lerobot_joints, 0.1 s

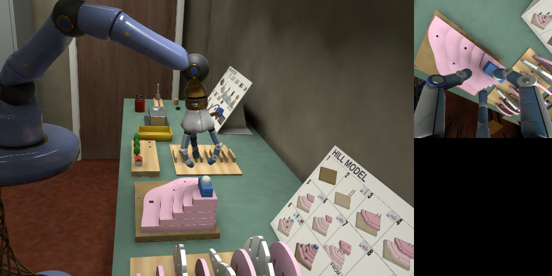R joints 42 42 27 75 -21 60 72, 587 -252 200, 12 -5 -99, 9 -99 6, 47, tips 0 -32 146, 28 16 147, -27 16 146. Torso joints 597. Base. Camera 389 -1132 617, 22 90 -36, 98 -20 9
{"j1.pos": 42.1, "j2.pos": 42.3, "j3.pos": 27.0, "j4.pos": 75.3, "j5.pos": -20.6, "j6.pos": 59.6, "j7.pos": 71.7, "grip.pos": 33, "thumb_x.pos": 0.0, "thumb_y.pos": -31.8, "thumb_z.pos": 146.4, "index_x.pos": 27.5, "index_y.pos": 15.8, "index_z.pos": 146.7, "middle_x.pos": -27.3, "middle_y.pos": 15.8, "middle_z.pos": 146.4, "t1.pos": 596.5, "forward.pos": 0.0, "left.pos": 0.0, "turn_left.pos": 0.0}

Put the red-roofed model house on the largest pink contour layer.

{"j1.pos": 43.8, "j2.pos": 31.8, "j3.pos": 29.1, "j4.pos": 94.4, "j5.pos": -20.9, "j6.pos": 44.2, "j7.pos": 71.2, "grip.pos": 34, "thumb_x.pos": 0.0, "thumb_y.pos": -32.4, "thumb_z.pos": 146.4, "index_x.pos": 28.1, "index_y.pos": 16.2, "index_z.pos": 146.6, "middle_x.pos": -27.8, "middle_y.pos": 16.1, "middle_z.pos": 146.3, "t1.pos": 596.4, "forward.pos": 0.0, "left.pos": 0.0, "turn_left.pos": 0.0}
